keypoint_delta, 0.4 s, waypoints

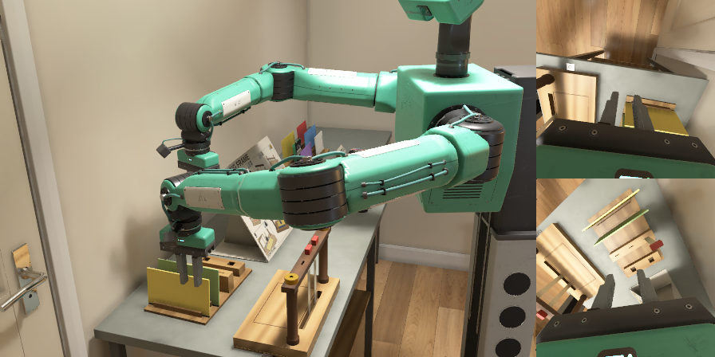R -190 528 1300, 0 100 -1, -72 1 70, 37. L -191 623 1055, 0 100 0, -93 0 36, 24. Base. Camera 802, -1 35 94, 100 3 0

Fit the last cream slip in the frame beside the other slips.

R438537533509501515488500484 L500500500500500500500500500 B500500500
